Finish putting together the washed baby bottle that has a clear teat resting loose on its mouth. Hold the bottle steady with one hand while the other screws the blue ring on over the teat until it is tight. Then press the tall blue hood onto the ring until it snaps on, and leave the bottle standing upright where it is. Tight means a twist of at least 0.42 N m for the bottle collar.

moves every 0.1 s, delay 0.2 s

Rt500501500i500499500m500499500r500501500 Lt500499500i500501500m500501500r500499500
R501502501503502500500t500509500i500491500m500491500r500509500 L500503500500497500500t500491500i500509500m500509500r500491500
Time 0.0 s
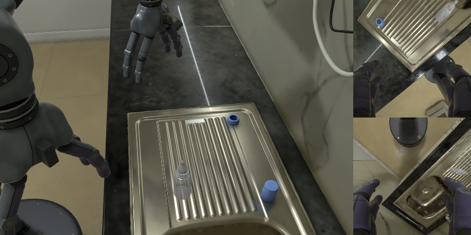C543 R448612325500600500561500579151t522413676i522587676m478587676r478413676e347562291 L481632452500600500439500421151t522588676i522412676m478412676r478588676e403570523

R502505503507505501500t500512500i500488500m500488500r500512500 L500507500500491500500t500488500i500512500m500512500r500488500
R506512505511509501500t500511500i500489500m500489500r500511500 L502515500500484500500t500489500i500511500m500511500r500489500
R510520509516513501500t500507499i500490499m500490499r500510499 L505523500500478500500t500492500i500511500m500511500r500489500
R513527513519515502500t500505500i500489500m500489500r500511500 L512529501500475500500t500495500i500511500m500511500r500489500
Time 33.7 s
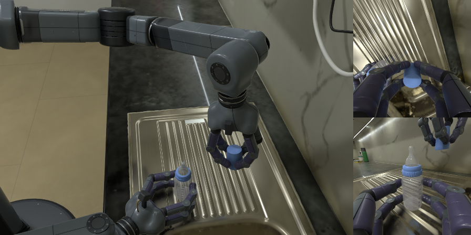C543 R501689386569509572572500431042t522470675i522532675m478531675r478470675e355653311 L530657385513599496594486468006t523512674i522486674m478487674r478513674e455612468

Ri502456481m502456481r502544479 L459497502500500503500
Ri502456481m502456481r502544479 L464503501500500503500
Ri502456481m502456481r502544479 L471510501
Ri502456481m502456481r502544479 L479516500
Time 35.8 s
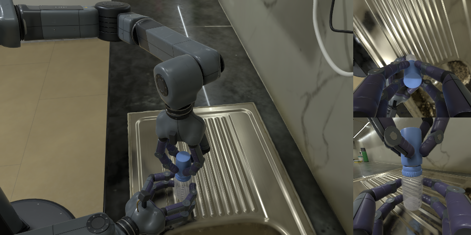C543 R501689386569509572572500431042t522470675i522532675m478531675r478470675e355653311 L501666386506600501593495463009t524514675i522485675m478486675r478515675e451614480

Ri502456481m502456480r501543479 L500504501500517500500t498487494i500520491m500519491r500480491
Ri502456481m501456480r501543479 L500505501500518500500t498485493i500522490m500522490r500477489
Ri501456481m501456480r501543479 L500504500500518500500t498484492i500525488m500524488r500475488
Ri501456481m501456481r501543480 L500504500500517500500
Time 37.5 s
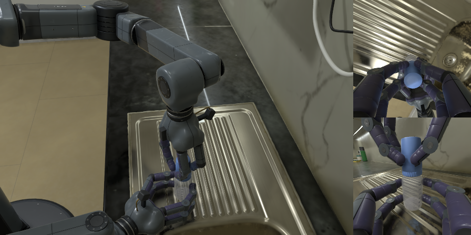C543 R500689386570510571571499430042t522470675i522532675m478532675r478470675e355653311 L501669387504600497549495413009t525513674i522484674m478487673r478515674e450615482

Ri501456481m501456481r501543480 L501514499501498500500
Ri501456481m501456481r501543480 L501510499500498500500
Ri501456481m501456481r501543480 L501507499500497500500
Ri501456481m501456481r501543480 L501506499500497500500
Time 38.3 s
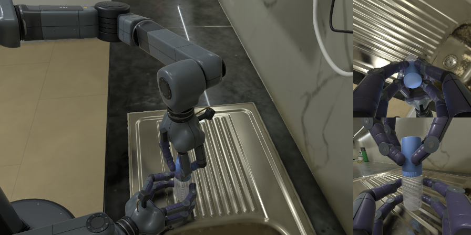C543 R500689386569509572572500431042t522471675i522532675m478532675r478470675e355653311 L501669386503600498553497415009t525513674i522484674m478487674r478514674e450615481

Ri501456481m501456481r501543480
Rt500519494i501472491m501472491r501528491 L501505499500500500500t498491496i500516494m500515494r500485494
Rt500503499i500495499m500495499r500505499 L501503499t500498499i500503499m500503499r500497499
Rt500499500i500501500m500501500r500499500 L501502500t500501500i500499500m500499500r500501500
Rt500498500i500502500m500502500r500498500 L500501500t500503500i500497500m500497500r500502500
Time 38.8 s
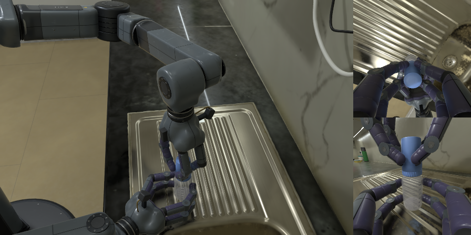C543 R500689386569509572572500431042t522470675i522532675m478532675r478470675e355653311 L501669387503600498553496415010t525513674i522484674m478487674r478515674e450615481

Rt500497500i500503500m500503500r500497500 Lt499504500i500496500m500496500r500503500
Rt500494500i500505500m500505500r500494500 L500500500t499508500i500493500m500492500r500507500
Rt500484500i500514500m500515500r500484500 L500498499t498519501i500483501m500481501r500518501
Rt500478501i500521500m500521500r500478501 L500494499t498527501i500475501m500472501r500525501
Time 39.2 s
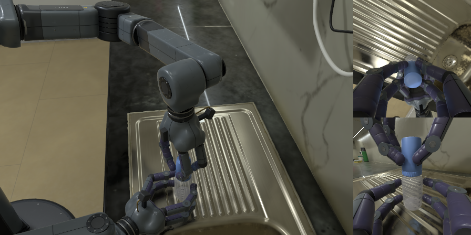C543 R501689386569509572572500431048t522467675i522535676m478535676r478467675e355653311 L501669387504600498553496415016t525516674i522481675m478484674r478517675e450615481

R499500499t500480501i500520500m500520500r500479501 L500489500t498524501i500477501m500475501r500524501
R497499497 L499483500t499513501i500487500m500485501r500515500
R494499493 L498475500
R489498489 L497467501
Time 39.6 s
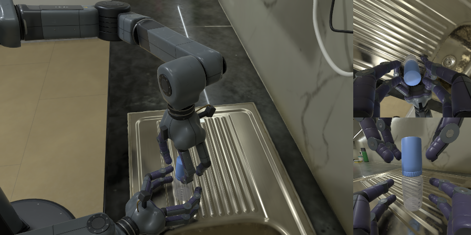C543 R501689386569509572572500431089t522445676i522554676m478554676r478446676e354654311 L501666387504600498553496415065t523542675i522458676m478459675r478540676e450614481

R484497483 L492465503i500499500
R480495478 L481470507
R477493476e478496475 L474478511
R476490476e477494475 L476486512
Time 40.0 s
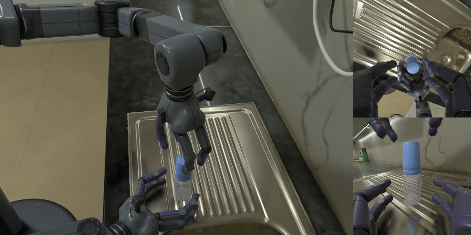C543 R496688381569509572572500430099t522441676i522559676m478559676r478441676e350654306 L500653387504600497553496416074t522547676i522453676m478453676r478547676e451611481

R479489477e478494478 L481491509
R484490481 L487496506
R488492486 L493499503
R492494491 L497500501
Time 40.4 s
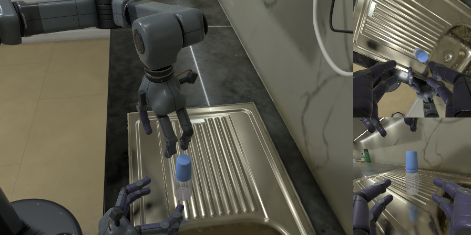C543 R486684371569509571572500430099t522441676i522559676m478559676r478440676e339651295 L489645392505600497553495416075t522547676i522453676m478453676r478547676e448609488

R496497495
R499499498
hold
hold
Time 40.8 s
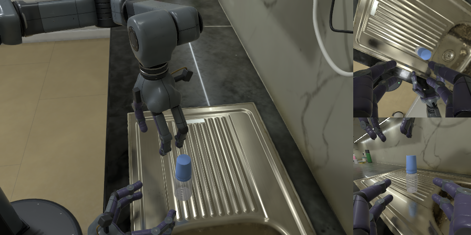C543 R482682366569509572572500431099t522441676i522559676m478559676r478440676e335650291 L487645393504600498553496416075t522547676i522453676m478453676r478547676e447608489

hold
hold
hold
hold
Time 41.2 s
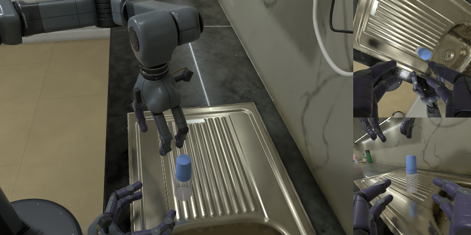C543 R482682366569509572572500431099t522441676i522559676m478559676r478440676e335650291 L487645393504600498553496415075t522547676i522453676m478453676r478547676e447608489

hold
hold
hold
hold
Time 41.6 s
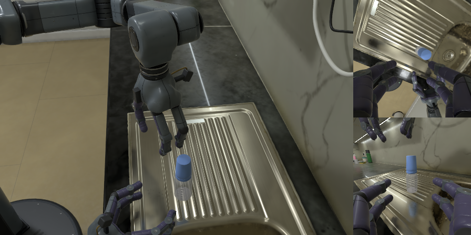C543 R482682366569509572572500431099t522441676i522559676m478559676r478440676e335650291 L487645393504600498553496415075t522547676i522453676m478453676r478547676e447608489

done
